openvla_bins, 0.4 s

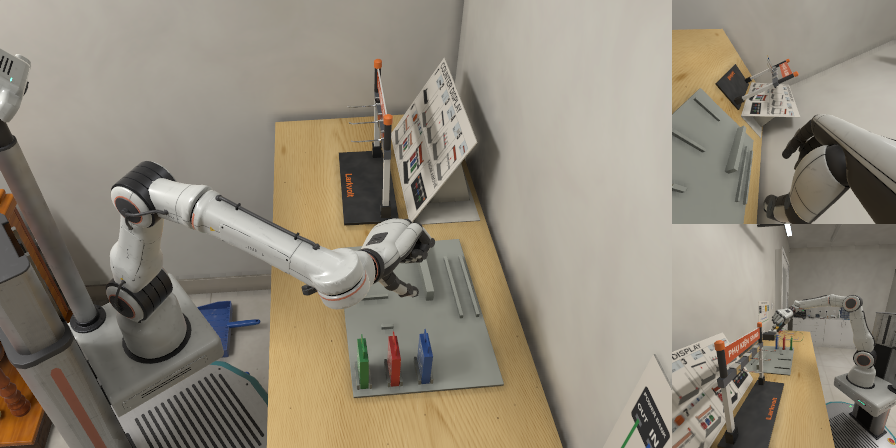R 160 93 1289, 58 45 68, 15 -88 45, 46, tips 21 20 177, 22 113 178, 9 61 105, -14 57 94, -30 55 85. Base. Camera 1168, -3 -73 -68

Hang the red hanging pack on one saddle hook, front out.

103 188 94 83 102 112 86 128 128 128 128 128 128 128 128 128 128 128 128 128 128 128 128 128 128
